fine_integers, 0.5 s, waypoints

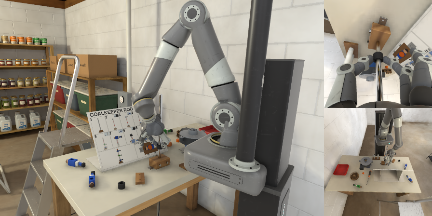R 420 -32 118, 7 -52 -85, 100 6 5, 23, tips 0 -24 176, 30 94 177, 0 23 178, -30 94 177. Base. Camera -259 818 546, 60 -77 -22, -78 -62 2
42022,-3208,11783,18493,19303,-4645,2299,0,-2377,17552,3034,9428,17660,0,2251,17770,-3034,9427,17661,0,0,0

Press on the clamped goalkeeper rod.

41944,-3140,6317,18486,19353,-4527,792,0,-1131,17106,3034,9421,17666,0,77,16910,-3034,9420,17667,-7,0,-2
